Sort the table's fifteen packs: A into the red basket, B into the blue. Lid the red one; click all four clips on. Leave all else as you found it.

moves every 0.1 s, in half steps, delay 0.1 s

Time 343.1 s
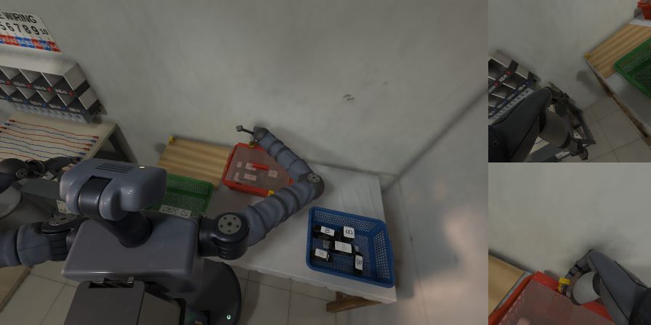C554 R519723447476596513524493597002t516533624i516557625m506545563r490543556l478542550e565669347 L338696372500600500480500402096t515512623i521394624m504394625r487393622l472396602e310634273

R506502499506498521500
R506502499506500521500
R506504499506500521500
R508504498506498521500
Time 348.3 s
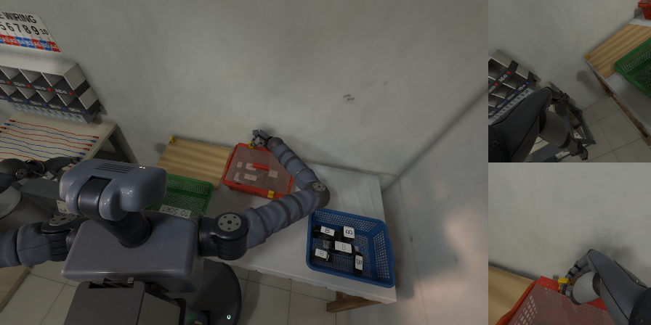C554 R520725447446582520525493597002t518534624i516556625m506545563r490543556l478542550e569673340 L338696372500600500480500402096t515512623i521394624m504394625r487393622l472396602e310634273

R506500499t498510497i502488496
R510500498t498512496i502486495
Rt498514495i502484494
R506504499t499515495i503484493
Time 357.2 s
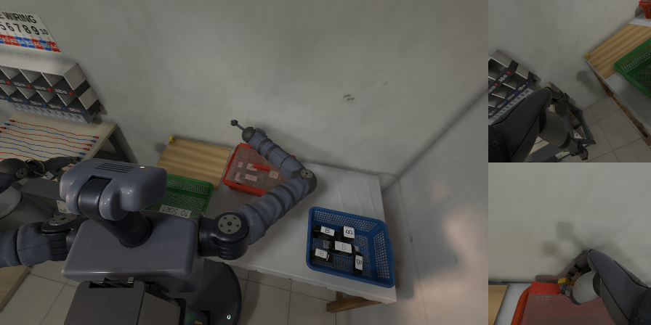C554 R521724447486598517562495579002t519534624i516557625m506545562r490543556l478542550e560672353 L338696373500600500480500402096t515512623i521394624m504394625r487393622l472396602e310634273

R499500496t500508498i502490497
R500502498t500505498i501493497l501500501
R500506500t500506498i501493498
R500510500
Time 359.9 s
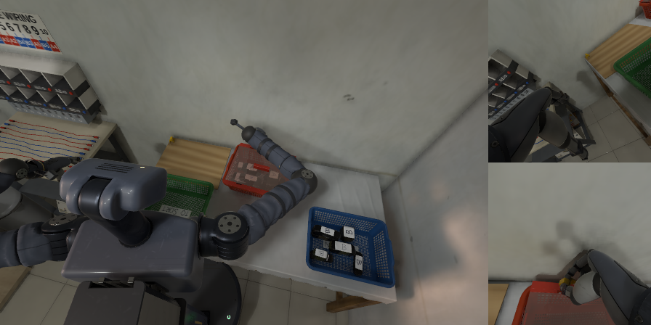C554 R520722446486598516562496579001t518534624i518555625m507545563r490543556l478542551e560671353 L338696372500600500480500402096t515512623i521394624m504394625r487393622l472396602e310634273

R480498459511500496500
R475500448511500496500
R473500448512500498500
R474502450512500498500
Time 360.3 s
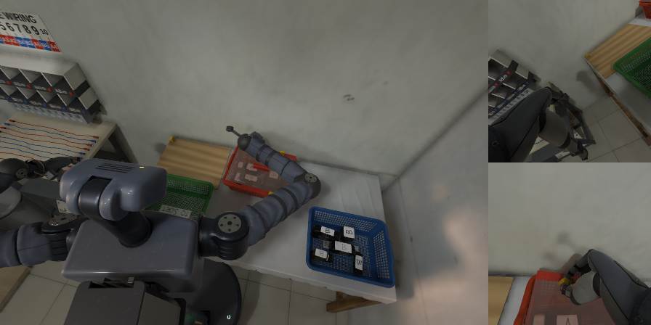C554 R516722438488597523561489578001t518534624i518555625m507545563r490543556l478542551e563672349 L338696372500600500480500402096t515512623i521394624m504394625r487393622l472396602e310634273

R477502454511500496500
R486506470t502515495
R496508489e502500498
R500510500e498498502
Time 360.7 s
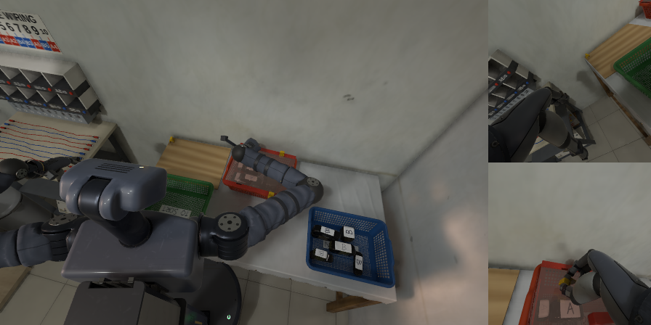C554 R512722430491595530561482577001t519534624i518555625m507545563r490543556l478542551e565674346 L338696372500600500480500402096t515512623i521394624m504394625r487393622l472396602e310634273

R500510502e498498502
R498510500
R500508500
hold
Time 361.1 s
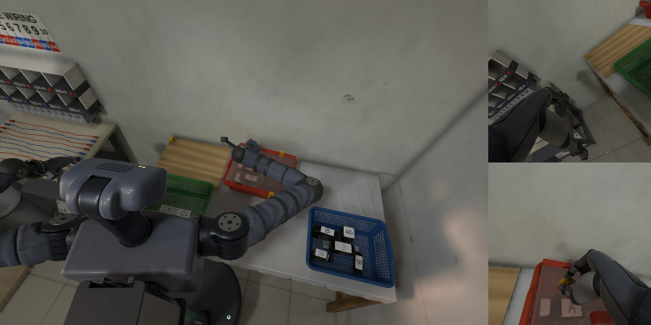C554 R512724430490595529561482577001t519534624i518555625m507545563r490543556l478542551e565674346 L338696373500600500480500402096t515512623i521394624m504394625r487393622l472396602e310634273

hold
hold
R500502498t501508498i500493497
R500504498t499500500i500499500
Rt500498500i500501500
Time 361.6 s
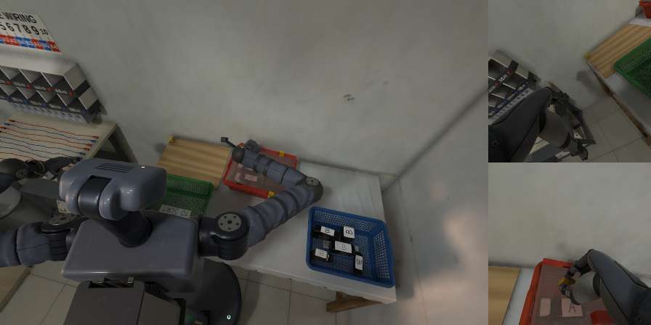C554 R512725430490595529561482577001t519534624i518556625m507545563r490543556l478542551e565674346 L338696372500600500480500402096t515512623i521394624m504394625r487393622l472396602e310634273

Rt500497500i501502500
Rt500496500i500503500
Rt499492500i499511500m500499503r500499502l500499501
Rt497486500i498517500m500500506r500498504l500498504
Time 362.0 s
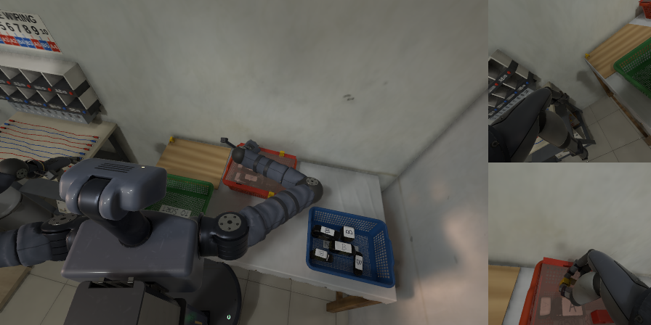C554 R512725430490595529561482577006t519530624i519558625m507545563r490543556l478542551e565674346 L338696373500600500480500402096t515512623i521394624m504394625r487393622l472396602e310634273

R500496500t497490500i498515500m500500506r500499503l500499503
R500480500t497494500i498508500m500500506r500499507l501499505
R500464500500498500500m500499505r500499505l501499504
R500462500500486498500m500499504r500499505l501499504
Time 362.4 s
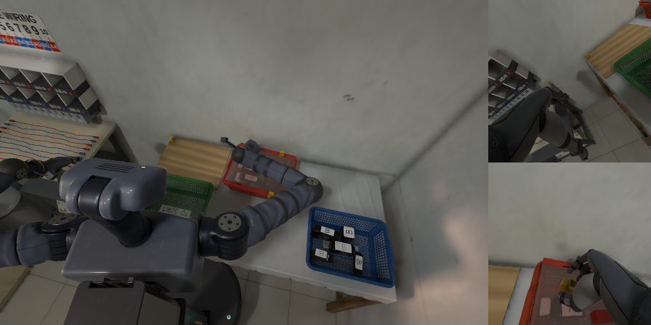C554 R512724430490595529561482577026t516519624i516575625m507544570r490541561l478540555e565674346 L338696373500600500480500402096t515512623i521394624m504394625r487393622l472396602e310634273

R502466502497474496500
R504472501497468495500
R508476498497466495500l500500501
R511488496497466495500
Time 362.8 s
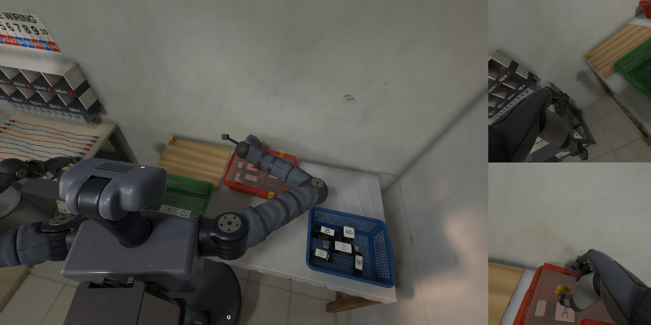C554 R512717430489596526548482586026t515518624i516575625m507543574r490540566l479539559e568670343 L338696372500600500480500402096t515512623i521394624m504394625r487393622l472396602e310634273

R515502495497470495500
R511514496499478496500
R506518499500488498500
R500514500500494498500
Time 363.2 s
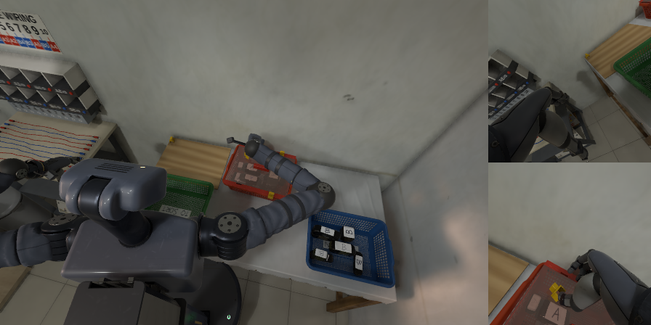C554 R515716429487597522527482595026t515518624i516575625m507543574r490540566l479539560e571668337 L338696372500600500480500402096t515512623i521394624m504394625r487393622l472396602e310634273

hold
hold
hold
hold
R496496503494508491500t500504500i500495500
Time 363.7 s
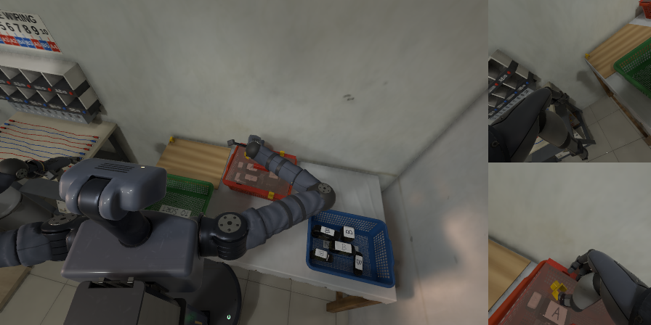C554 R515718429488597521525482595026t515518624i516575625m507543574r490540566l479539560e571668337 L338696372500600500480500402096t515512623i521394624m504394625r487393622l472396602e310634273

R493492504486514480500e478490545
R489492504483518475500t500504500i500495500
R489494506482518473500t499504500
R491498506480518473500t500503500i500496499
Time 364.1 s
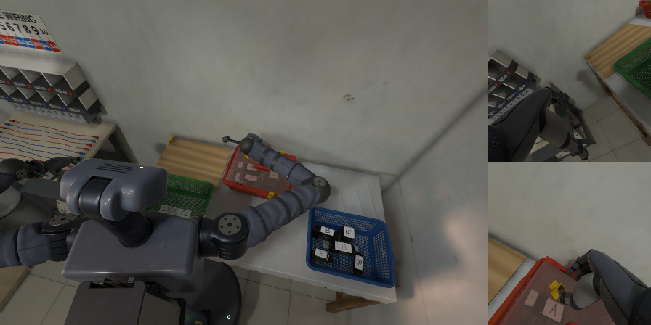C554 R514717429500599514531486594020t515521624i516571625m507543574r490540566l479539560e567667344 L338696372500600500480500402096t515512623i521394624m504394625r487393622l472396602e310634273

R491500506478520474500t500501500i500499500
R491500506478520474500t500503499i500495499
R489502506478518474500t501509498i501490498m500500497r500500497l501500498
R491500506477518476500t500500501i499502500m500500501r501500500l501500500
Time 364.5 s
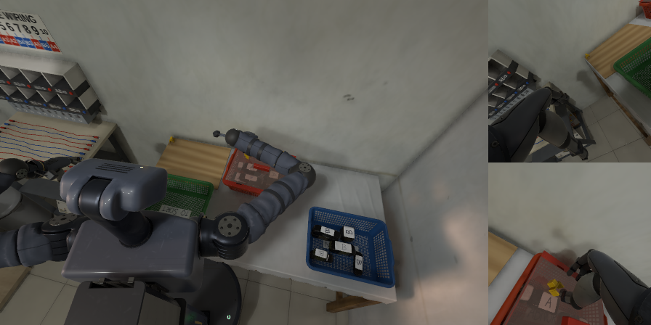C554 R513717430520598497542494590016t515524624i516568625m507543574r490540566l479539560e557666358 L338696372500600500480500402096t515512623i521394624m504394625r487393622l472396602e310634273

R491502506477518478500i499505501r500500501
R493502507477518478500t499495501l500500501
R493502507475518478500
R491502508473520479500e431490542
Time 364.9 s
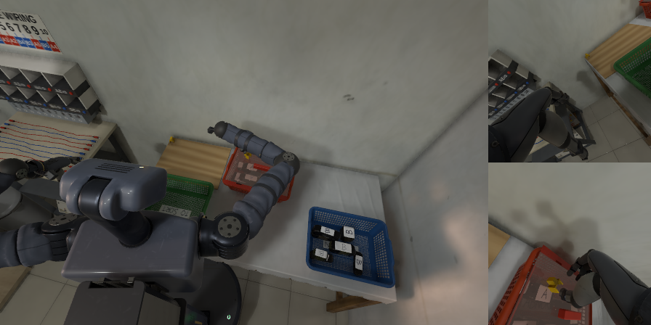C554 R512717431534591478554501584016t515525625i515568625m507543575r490540566l479539560e544666369 L338696372500600500480500402096t515512623i521394624m504394625r487393622l472396602e310634273

R491502506476518480500e431478540
R495500503485510489500e458482523
hold
R502500500500500500500
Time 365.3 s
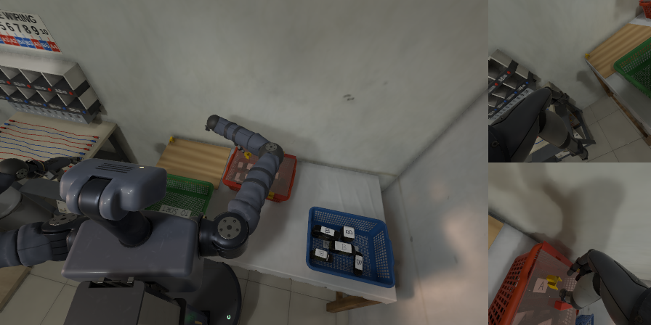C554 R510717431542581459564506577017t515524624i515569625m507543575r490540566l479539560e532663376 L337696373500600500480500402096t515512623i521394624m504394625r487393622l472396602e310634273

hold
hold
hold
hold
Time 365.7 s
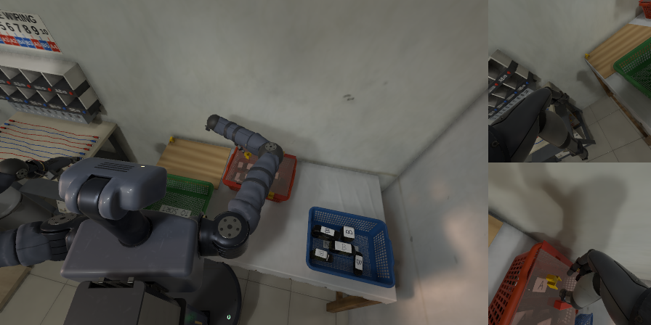C554 R511717431542581458564506577017t515524624i515569625m507543575r490540566l479539560e532663376 L338696372500600500480500402096t515512623i521394624m504394625r487393622l472396602e310633273

hold
hold
hold
Rt500501500i500499500
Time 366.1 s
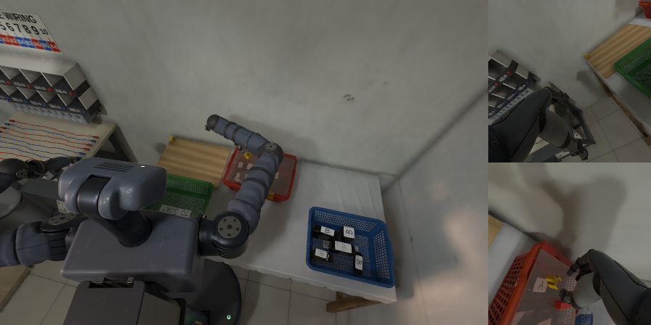C554 R511717431542581459564506577017t515524624i515569625m507543575r490540566l479539560e532663376 L338696372500600500480500402096t515512623i521394624m504394625r487393622l472396602e310633273

R500504500e495490505
R500518500502502500500e495488503
R500528500502502498500e494500501
R500536498
